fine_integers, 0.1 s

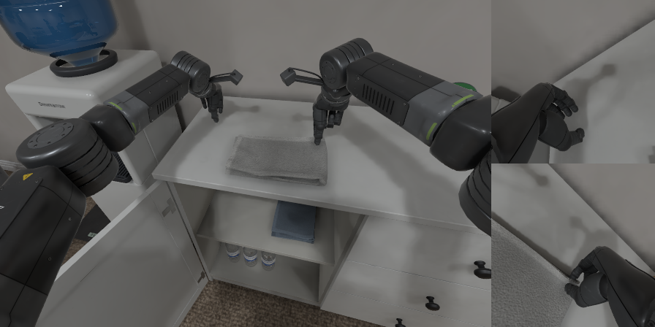R 714 -9 407, -22 -2 -97, 97 8 -23, 0, tips 16 39 123, 16 55 124, 7 45 63, -10 43 56, -22 42 51. L 798 302 401, 9 2 -100, -98 -17 -9, 30, tips 14 -24 124, 21 -70 125, 4 -69 125, -13 -70 121, -28 -72 109. Camera 197 25 789, 69 23 -68, 26 -96 -6
71370,-861,40747,-20118,-21930,2486,0,1563,3943,12305,1644,5528,12439,660,4497,6278,-1010,4293,5604,-2218,4181,5115,79822,30191,40051,-23533,19734,-893,3025,1444,-2427,12405,2059,-6966,12530,397,-6937,12498,-1253,-6965,12144,-2758,-7215,10904

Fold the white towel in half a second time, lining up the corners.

71397,-1076,40726,-20120,-21928,2488,0,2064,7433,10395,2336,2243,10399,655,4501,6306,-1019,4280,5600,-2175,4163,5143,79817,30173,40057,-23527,19729,-879,3022,1445,-2423,12401,2131,-7037,12513,411,-6977,12500,-1244,-6937,12119,-2750,-7221,10901
